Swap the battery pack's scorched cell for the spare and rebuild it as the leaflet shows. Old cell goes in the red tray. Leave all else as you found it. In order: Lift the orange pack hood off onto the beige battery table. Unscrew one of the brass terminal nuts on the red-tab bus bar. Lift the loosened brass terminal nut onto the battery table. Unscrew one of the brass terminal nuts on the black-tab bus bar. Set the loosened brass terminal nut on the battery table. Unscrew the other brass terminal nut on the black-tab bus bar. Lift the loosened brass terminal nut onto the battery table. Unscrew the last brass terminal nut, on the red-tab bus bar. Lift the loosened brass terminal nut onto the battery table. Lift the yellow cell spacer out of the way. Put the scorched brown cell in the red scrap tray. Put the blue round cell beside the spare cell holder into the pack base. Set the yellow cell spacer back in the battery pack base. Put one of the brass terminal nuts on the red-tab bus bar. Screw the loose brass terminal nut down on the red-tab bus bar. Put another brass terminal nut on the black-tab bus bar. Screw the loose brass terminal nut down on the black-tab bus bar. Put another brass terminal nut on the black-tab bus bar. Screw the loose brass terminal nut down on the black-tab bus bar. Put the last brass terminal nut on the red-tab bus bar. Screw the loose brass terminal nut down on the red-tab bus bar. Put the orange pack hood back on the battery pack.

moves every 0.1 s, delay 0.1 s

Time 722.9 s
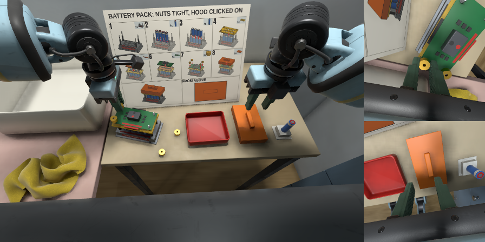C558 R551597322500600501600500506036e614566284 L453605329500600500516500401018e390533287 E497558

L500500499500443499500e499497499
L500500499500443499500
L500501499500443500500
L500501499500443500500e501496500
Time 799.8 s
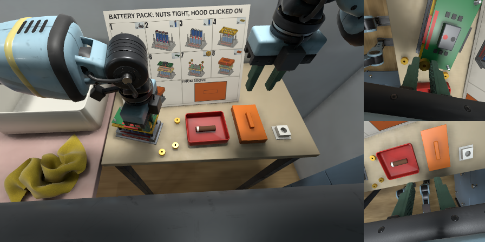C558 R543574318500600500600500505035e613537290 L476605312500600500520500598019e401538294 E497558

hold
hold
L500501500500523500500
L500501500500547500500
L500501500500556500500e500498500
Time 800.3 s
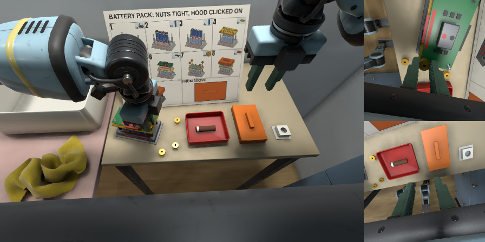C558 R543574318500600500600500505035e613537290 L476605312500600500533500594018e401538294 E497558

L500501500500558500500
L500501500500558501500
L500501500500557501500
L500501500500557501500e500498500
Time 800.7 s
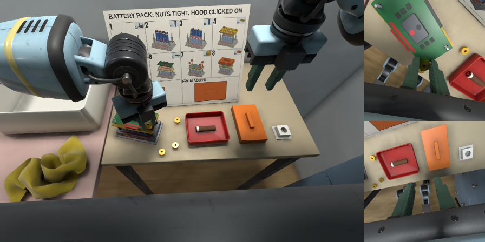C558 R543574318500600500600500505035e613537290 L476605312500600500593500537018e401538294 E497558

L500500500500557500500
L500500500500558500500
L500500500500558501500e502499501
L500500500500557501500
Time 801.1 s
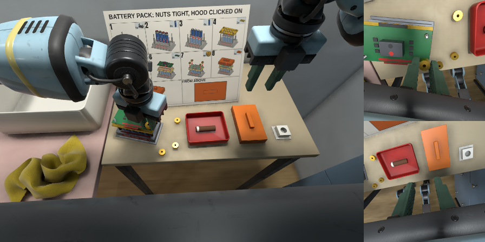C558 R543574318500600500600500505035e613537290 L476606312500600500588500453018e401538294 E497558

L501500500500557500500
L501500500500558500500e501498500
L500500500500558500500
L500500500500557501500
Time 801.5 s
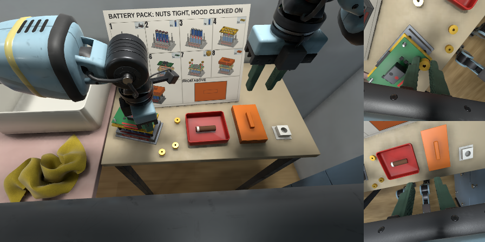C558 R543574318500600500600500505035e613537290 L476605312500600500522500402018e402537294 E497558

L500500500500557501504
L500500500500557501500e500498500
L500500500500557500500
L500500500500557500500
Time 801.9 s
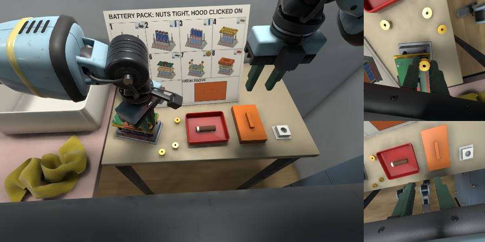C558 R543574318500600500600500505035e613537290 L476606312500600500440500420018e402537294 E497558

L500500500500558501500e499498500
L500500500500558501500
L500500500500557501500
L500500500500557501500
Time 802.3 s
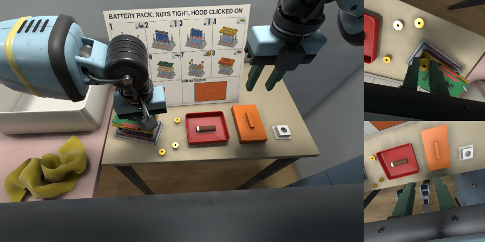C558 R543574318500600500600500505035e613537290 L476605312500600500400500494018e402537294 E497558

L500500500500557501500e500498500
L500500500500558501500
L500500501500554501500
L500500500500533501500
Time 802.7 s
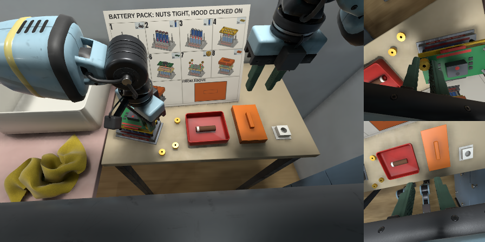C558 R543574318500600500600500505035e613537290 L476606312500600500430500572018e401537294 E497558

L500500500500512500500
hold
hold
L500500500500476500514e500497500
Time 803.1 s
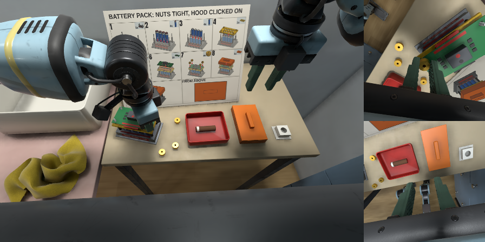C558 R543574318500600500600500505035e613537290 L476606312500600500455500589018e401537294 E497558

L500500500500452500511
L500500500500443500500
L500500500500443499500e500500500
L500500501500442499500
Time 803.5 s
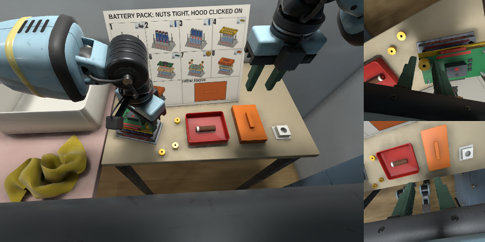C558 R543574318500600500600500505035e613537290 L476606312500600500414500551029e402537294 E497558

L500500500500442499500
L500500500500443500500e500499500
L500500500500443500500
L501500500500443499500
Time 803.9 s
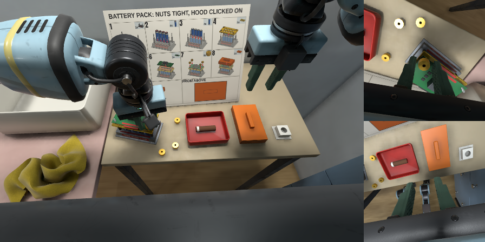C558 R543574318500600500600500505035e613537290 L476605312500600500405500468029e402537294 E497558

L500500500500443499500e500500500
L500499500500443500500
L500499500500443500500
L500500500500442499500
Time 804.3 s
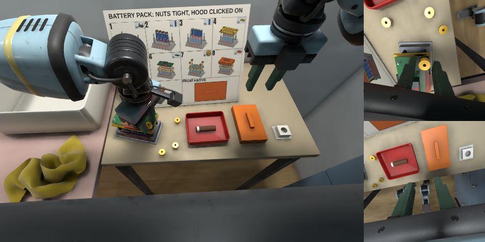C558 R543574318500600500600500505035e613537290 L476605312500600500463500407029e402537294 E497558

L500500500500442499500e501499500
L500500500500443500500
L500500500500443500500
L500500500500443500500
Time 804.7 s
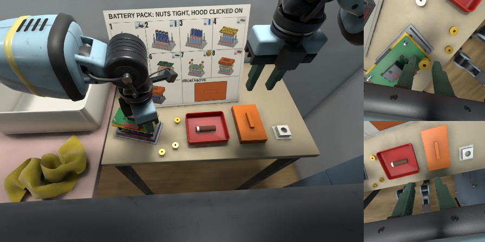C558 R543574318500600500600500505035e613537290 L476605312500600500547500412029e402537294 E497558

L500500500500443500500e500498500
L500500500500443500500
L500500500501443500500
L500500500501442500500
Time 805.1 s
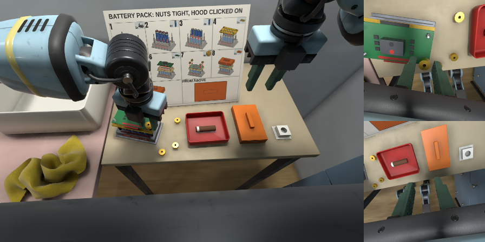C558 R543574318500600500600500505035e613537290 L476605312500600500598500478029e402537294 E497558

L500500500500442499500e500499500
L500500500500443499500
L500500500500443500500
L500500500500443500500
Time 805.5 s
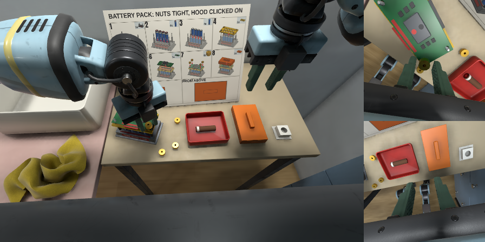C558 R543574318500600500600500505035e613537290 L476605312500600500580500560029e401537294 E497558

L500500500500447499484e501499500
L500500500500468499500
L500500500500494500500
L500500500500524500500
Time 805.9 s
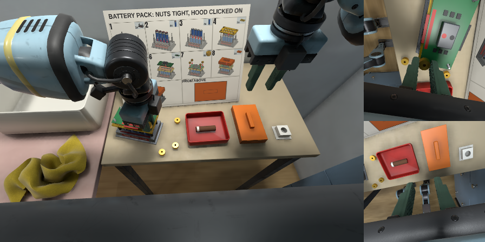C558 R543574318500600500600500505035e613537290 L476605312500600500522500598018e401537294 E497558

L500500500500546500500
L500500500500556501493
L500500500500557501504e500497500
L500500500500557501500
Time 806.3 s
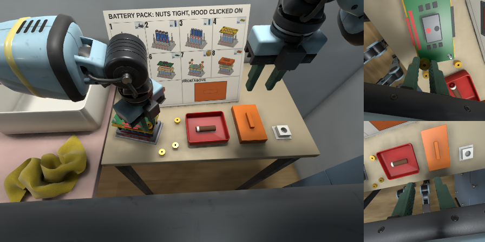C558 R543574318500600500600500505035e613537290 L476605312500600500571500571018e401538294 E497558

L500500500500557501500
L500500500500557500500
L500500500500557500500e500498500
L500500500500557501500
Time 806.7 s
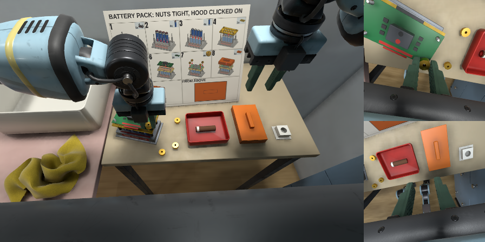C558 R543574318500600500600500505035e613537290 L476605312500600500600500493018e401538294 E497558

L500500500500557501500
L500500500500557501500
L500500500500557500500e501498500
L500500500500557500500
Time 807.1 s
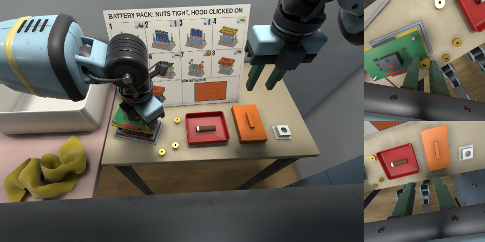C558 R543573318500600500600500505035e613537290 L476605312500600500560500420018e402537294 E497558

L500500500500557500500
L500500500500557501500
L500500500500557501500e500497500
L500500500500557501500
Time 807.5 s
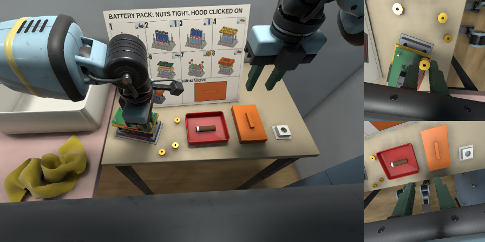C558 R543574318500600500600500505035e613537290 L476605312500600500478500402018e401538294 E497558

L500500500500558501500
L500500500500558500500
L500500500500557500500e500498500
L500500500500557501500
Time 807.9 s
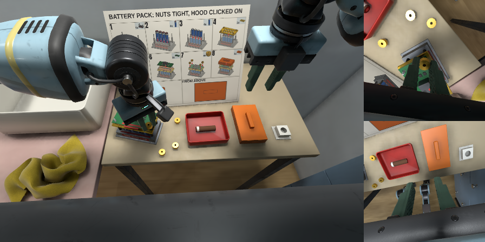C558 R543574318500600500600500505035e613537290 L476606312500600500411500454018e401538294 E497558

L500500500500557501500
L500500500500557501500
L500500500500557501500e500498500
L500500500500557501500
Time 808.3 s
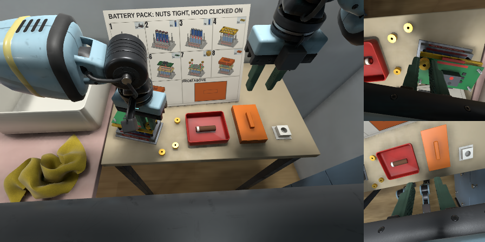C558 R543573318500600500600500505035e613537290 L476605312500600500407500537018e401537294 E497558

L500500500500553501500
L500500500500533501500
L500500500500512500500
L500500500500502500500
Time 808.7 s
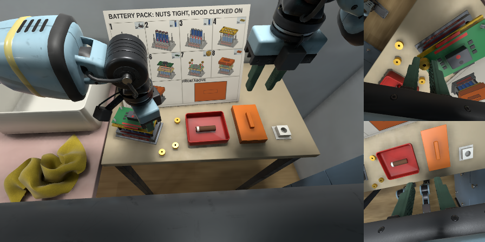C558 R543574318500600500600500505035e613537290 L476605312500600500453500588018e402537294 E497558

hold
L500500500500496500515
L500500500500476500511
L500500500500454500500e500497500
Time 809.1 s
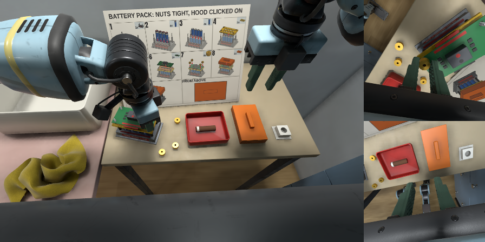C558 R543574318500600500600500505035e613537290 L476605312500600500453500588026e401537294 E497558

L500500500500445500500
L500499500500443500500
L500500500500443499500
L500500500500443499500e501499500
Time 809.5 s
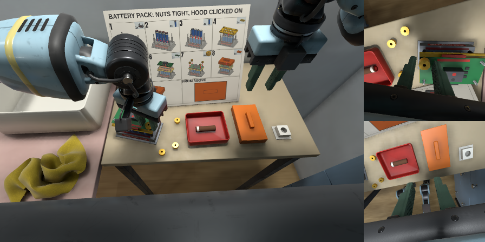C558 R543574318500600500600500505035e613537290 L476605312500600500405500531029e402537294 E497558

L500500500500443500500
L500500500500442500500
L500501500500442499500
L500500500501443499500e500499500
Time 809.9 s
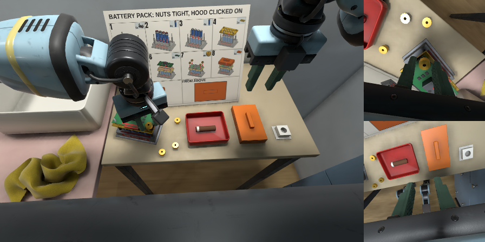C558 R543574318500600500600500505035e613537290 L476605312500600500414500448029e402537294 E497558

L500500500500443500500
L500500500500443500500
L500500500500443499500e501499500
L500500500500443499500
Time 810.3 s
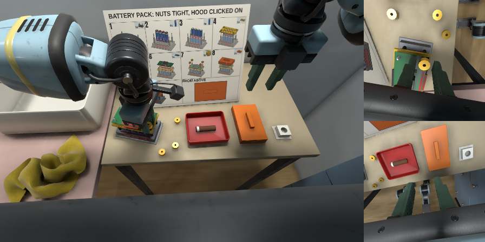C558 R543573318500600500600500505035e613536290 L476605312500600500484500401029e402537294 E497558

L500500500500443500500
L500500500500442500500
L500500500500442500500e500499500
L500500500500443499500
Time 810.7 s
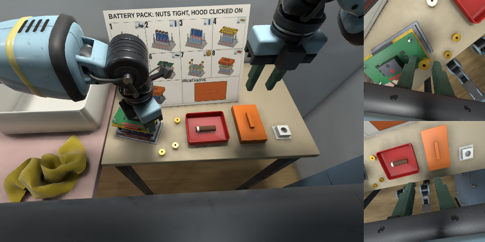C558 R543574318500600500600500505035e613537290 L476605312500600500565500424029e402537294 E497558

L500500500501443499500
L500500500500443500500
L500500500500443500500e500498500
L500500500500442500500
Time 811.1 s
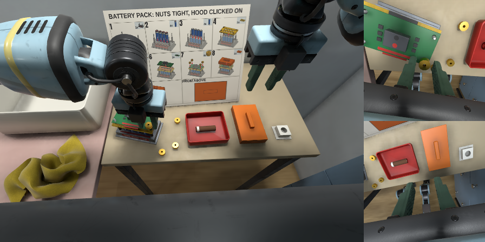C558 R543574318500600500600500505035e613537290 L476605312500600500600500499029e401538294 E497558

L500500500500442500500
L500500500500443499500
L500500500500443499500e500499500
L500500500500447500484
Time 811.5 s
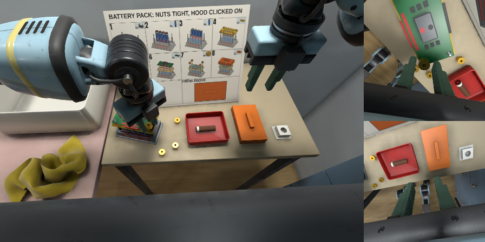C558 R543574318500600500600500505035e613537290 L476605312500600500565500576029e401538294 E497558

L500500500500468500500
L500500500500494500500
L500500500500524500500
R500500500 L500500500500546500500
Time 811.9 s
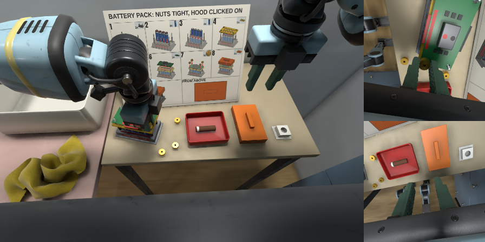C558 R543574318500600500600500505035e613537290 L476605312500600500523500597018e401538294 E497558

L500500500500555500493e501498500
L500500500500557501504
L500500500500558501500
L500500500500557501500
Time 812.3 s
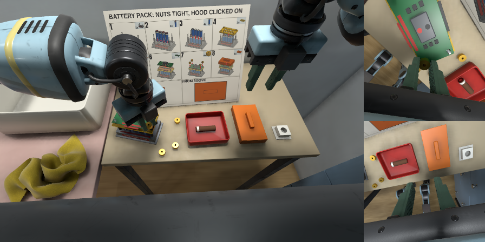C558 R543574318500600500600500505035e613537290 L476605312500600500584500554018e401538294 E497558

L500500500500557500500e500498500
L500500500500557500500
L500500500500557501500
L500500500500557501500
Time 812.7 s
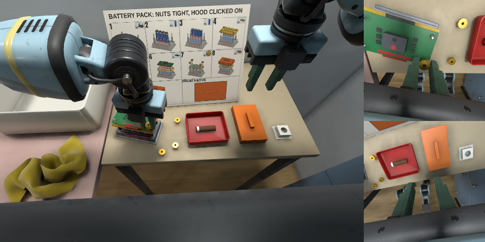C558 R543574318500600500600500505035e613537290 L476605312500600500596500472018e401537294 E497558

L500500500500557501500e500497500
L500500500500557500500
L500500500500558501500
L500500500500557501500
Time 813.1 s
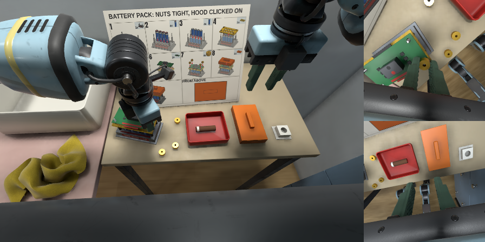C558 R543574318500600500600500505035e613537290 L476605312500600500541500409018e401537294 E497558

L500500500500557500500e501497500
L500500500500557500500
L500500500500557501500
L500500500500557501500
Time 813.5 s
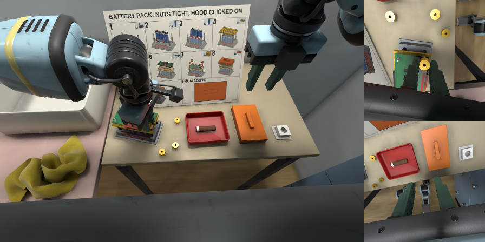C558 R543574318500600500600500505035e613537290 L476606312500600500458500409018e402537294 E497558

L500500500500557501500
L500500500500557500500e500498500
L500500500500557500500
L500500500500557501500
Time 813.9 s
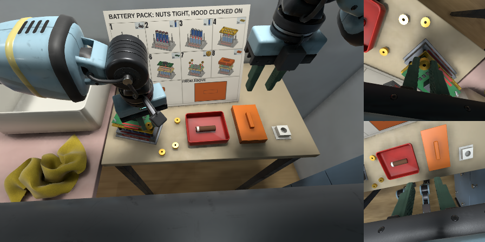C558 R543574318500600500600500505035e613537290 L476605312500600500404500473018e402537294 E497558

L500500500500558501500
L500500500500558501500e500497500
L500500500500557501500
L500500500500553501500
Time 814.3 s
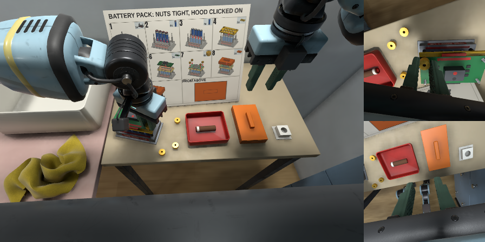C558 R543573318500600500600500505035e613536290 L476605312501600500417500556018e401537294 E497558

L500500500500533501500
hold
L500500500500502500500
hold
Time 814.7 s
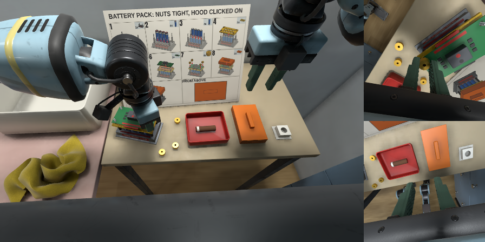C558 R543574318500600500600500505035e613537290 L476605312500600500455500589018e402537294 E497558

hold
L500500500500476500515
L500500500500452500511e500498500
L500500500500443499500
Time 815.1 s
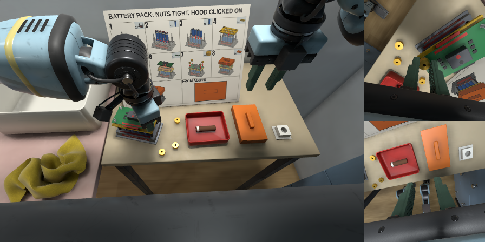C558 R543574318500600500600500505035e613537290 L476605312500600500443500582023e402537294 E497558

L500499500500443499500
L500500500500443500500e500499500
L500500500500442500500
L500500500500442499500
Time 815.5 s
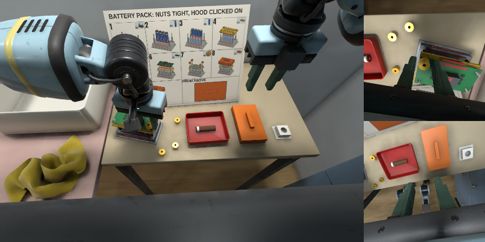C558 R543574318500600500600500505035e613537290 L476606312500600500401500511029e402537294 E497558

L500501500500443499500e500500500
L500500500500443500500
L500500500500443500500
L500500500500443499500
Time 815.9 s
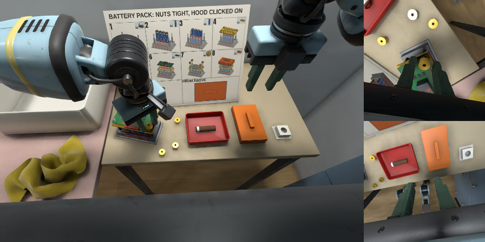C558 R543574318500600500600500505035e613537290 L476606312500600500427500431029e402537294 E497558

L500500500500443499500e501499500
L500500500500443500500
L500500500500443500500
L500500500500442500500
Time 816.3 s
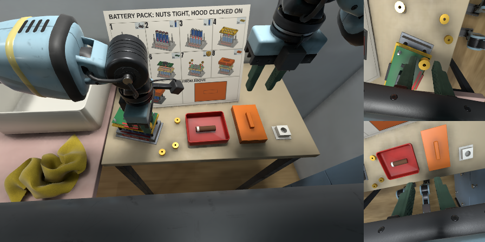C558 R543574318500600500600500505035e613537290 L476606312500600500505500400029e402537294 E497558

L500500500500442500500e499499500
L500500500501443499500
L500500500501443500500
L500500500500443500500e500499500
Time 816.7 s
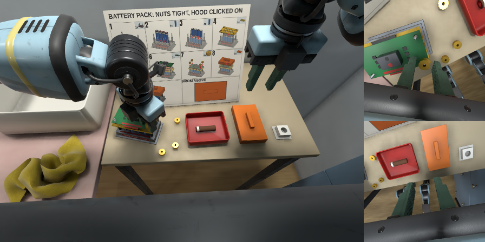C558 R543574318500600500600500505035e613537290 L476605312500600500580500440029e401537294 E497558

L500500500500443499500
L500500500500443499500
L500500500500443500500
L500500500500443500500e500498500
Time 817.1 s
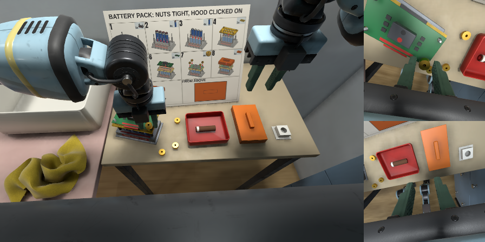C558 R543574318500600500600500505035e613537290 L476606312500600500598500521029e401538294 E497558

L500500500500442499500
L500500500500442499500
L500500500500447500484
L500500500500469500500e502498501
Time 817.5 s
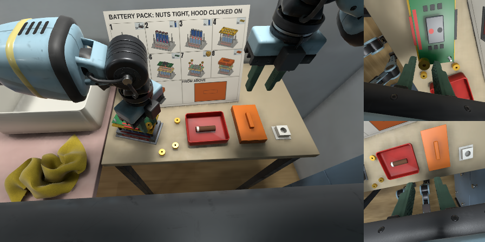C558 R543574318500600500600500505035e613537290 L476606312500600500547500588029e401539294 E497558

L501500500500495500500
L500500500500524500500
L500500500500546500500
L500500500500555500493
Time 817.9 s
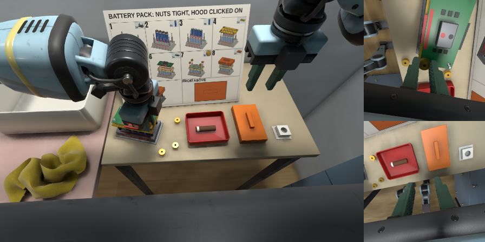C558 R543573318500600500600500505035e613537290 L476605312500600500536500593018e401538294 E497558

L500500500500557501504e500498500
L500500500500557501500
L500500500500557501500
L500500500500557501500e500498500
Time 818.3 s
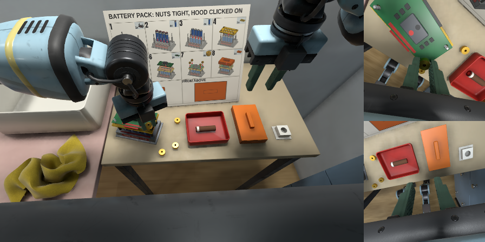C558 R543574318500600500600500505035e613537290 L476605312500600500594500535018e401538294 E497558

L500500500500557501500
L500500500500557501500
L500500500500557501500
L500500500500557501500e500497500
